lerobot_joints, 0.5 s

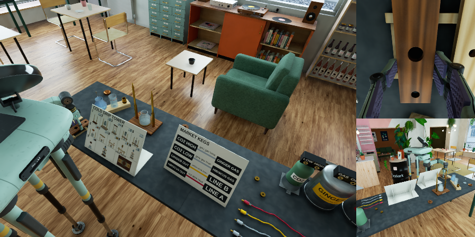R joints -93 88 86 134 89 94 163, 540 152 43, 0 0 -100, 40 92 0, 57. Torso joints 611. Base. Camera -277 -674 1073, 71 10 -69, 19 -98 5
{"j1.pos": -92.6, "j2.pos": 88.0, "j3.pos": 85.6, "j4.pos": 133.7, "j5.pos": 88.6, "j6.pos": 94.4, "j7.pos": 162.5, "grip.pos": 48, "t1.pos": 610.7, "forward.pos": 0.0, "left.pos": 0.0, "turn_left.pos": 0.0}

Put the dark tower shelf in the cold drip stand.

{"j1.pos": -87.6, "j2.pos": 96.9, "j3.pos": 72.4, "j4.pos": 128.8, "j5.pos": 73.3, "j6.pos": 99.0, "j7.pos": 146.0, "grip.pos": 40, "t1.pos": 610.9, "forward.pos": 0.0, "left.pos": 0.0, "turn_left.pos": 0.0}
